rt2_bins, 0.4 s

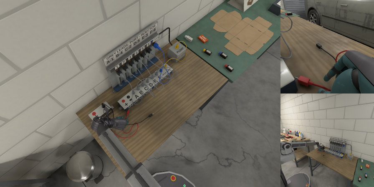R 725 -18 809, 37 -41 -83, -75 -66 -1, 5, tips 15 30 122, 16 64 123, 7 36 87, -9 32 78, -18 32 70. Base. Camera 362 40 1949, 38 -20 -90, -50 -87 -2

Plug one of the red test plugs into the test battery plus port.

0 137 117 121 130 128 142 243 128 128 128 128 128 128 128 128 128 128 128 128 128 128 128 128 128 128
